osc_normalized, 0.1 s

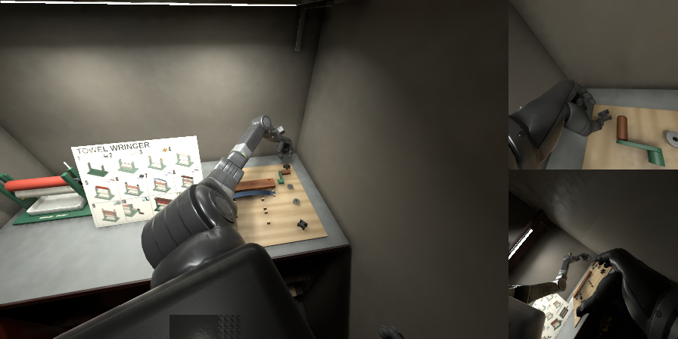R 197 -21 182, -28 96 6, 96 27 3, 96, tips 15 -12 123, 21 106 124, 4 106 125, -13 107 122, -28 104 102. L 480 612 71, 7 -33 -94, -98 -20 0, 20, tips 15 -22 124, 15 -71 125, 6 -44 74, -10 -40 66, -22 -39 60. Base. Head 63 41. Camera 27 78 588, 34 67 -66, 89 -45 0

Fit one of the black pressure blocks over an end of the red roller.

[0.000, 0.000, 0.000, 0.000, 0.000, 0.000, -1.00, 0.000, 0.000, 0.000, 0.000, 0.000, 0.000, 0.000, 0.000, 0.000, 0.000, 0.000, 0.000, 0.000, 0.000, 0.000, -0.002, -0.019, -0.075, 0.005, 0.011, 0.013, 0.58, 0.000, 0.000, 0.000, 0.000, 0.000, 0.000, 0.000, 0.000, 0.000, 0.000, 0.000, 0.000, 0.000, 0.000, 0.000, 0.000, 0.000, 0.000, 0.000, 0.000]
